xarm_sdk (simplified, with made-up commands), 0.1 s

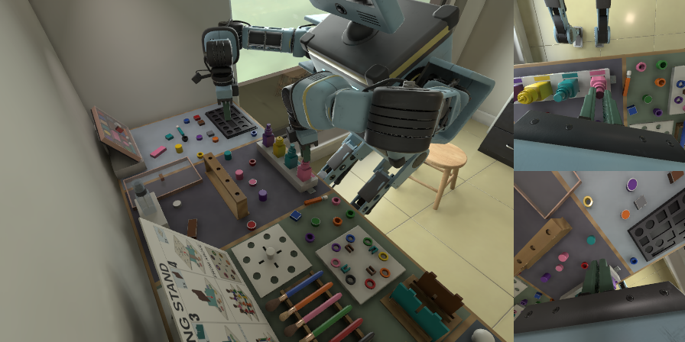R 480 -179 171, 0 0 -100, -34 -94 0, 4. L 328 79 124, -17 4 -98, 23 97 0, 14. Base. Camera 728 602 666, -30 -67 -68, -90 43 -3
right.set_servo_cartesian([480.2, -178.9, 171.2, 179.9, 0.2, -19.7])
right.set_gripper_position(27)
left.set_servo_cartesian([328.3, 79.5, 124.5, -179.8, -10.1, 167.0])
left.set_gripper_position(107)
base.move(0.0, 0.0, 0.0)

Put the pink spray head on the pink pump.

right.set_servo_cartesian([480.4, -178.8, 170.9, 179.9, 0.2, -19.7])
right.set_gripper_position(52)
left.set_servo_cartesian([328.2, 79.3, 118.5, -179.8, -10.1, 162.0])
left.set_gripper_position(63)
